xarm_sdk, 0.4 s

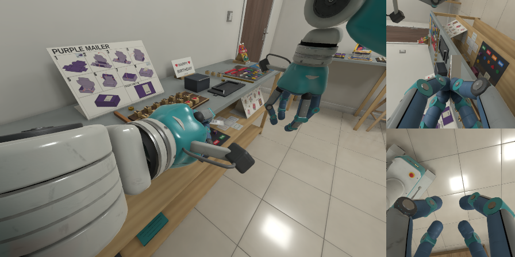R 472 -194 958, 1 0 -100, -9 -100 0, 31, tips 0 -23 124, 23 0 123, 0 22 123, -23 0 123. L 394 1 996, 85 -42 -31, -52 -61 -59, 0, tips 0 6 122, 6 0 123, 0 -6 123, -5 0 123. Base. Head 3 35. Camera 162 5 1145, 82 4 -57, 5 -100 0
right.set_servo_cartesian([472.4, -193.6, 958.3, 179.9, -0.8, -5.1])
right.set_gripper_position(212)
right.move_thumb(0.0, -22.6, 123.7)
right.move_index(22.9, 0.0, 123.4)
right.move_middle(0.0, 22.3, 123.0)
right.move_ring(-22.7, 0.0, 123.2)
left.set_servo_cartesian([394.0, 0.6, 995.6, -117.9, -47.8, -94.8])
left.set_gripper_position(0)
left.move_thumb(0.0, 5.6, 121.9)
left.move_index(5.7, 0.0, 122.6)
left.move_middle(0.0, -6.2, 122.6)
left.move_ring(-5.3, 0.0, 122.6)
base.move(0.0, 0.0, 0.0)
head.move(3.1, 35.1)

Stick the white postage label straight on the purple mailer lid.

right.set_servo_cartesian([472.8, -194.7, 957.6, 179.9, -0.7, -5.1])
right.move_thumb(0.0, -21.7, 122.8)
right.move_index(23.1, 0.0, 123.6)
right.move_middle(0.0, 22.6, 123.1)
right.move_ring(-22.8, 0.0, 123.5)
left.set_servo_cartesian([394.9, -0.4, 994.7, -117.9, -47.8, -95.0])
left.move_thumb(0.0, -13.6, 107.8)
left.move_index(-22.5, 0.0, 100.0)
left.move_middle(0.0, 18.8, 103.6)
left.move_ring(24.7, 0.0, 96.6)
base.move(-17.9, -1.9, 5.4)
